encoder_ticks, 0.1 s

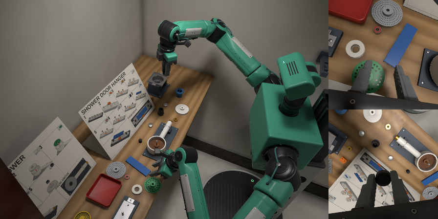R joints 119 29 -88 83 -67 108 -156, 592 -143 343, 1 0 -100, -56 83 -1, 25. L joints 57 53 -50 129 -130 92 56, 567 236 94, 61 -6 -79, -9 -100 1, 38. Torso joints 544. Camera 471 818 1100, 8 -68 -72, -98 -17 5
3401,2382,1046,2988,1288,3279,269,25,2700,2650,1478,3518,565,3091,2687,38,544

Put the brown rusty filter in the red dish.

3401,2382,1046,2988,1289,3279,269,0,2749,2571,1465,3500,577,3131,2674,38,544
